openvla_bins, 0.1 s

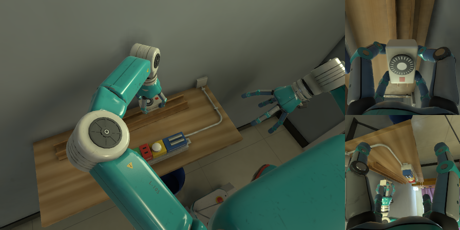R 281 -6 674, -63 46 63, -48 41 -78, 126, tips 0 -73 123, 72 0 123, 0 72 123, -72 0 123. L -81 -47 753, -2 53 85, -95 -28 15, 60, tips 0 36 122, 38 0 123, 0 -38 123, -36 0 122. Base. Camera 1551, 2 -52 -85

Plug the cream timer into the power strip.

128 128 128 128 128 128 255 128 128 128 128 128 128 128 128 128 128 128 128 123 137 114 128 128 128 91 128 128 128 128 128 128 128 128 128 128 128 128 128 128 128
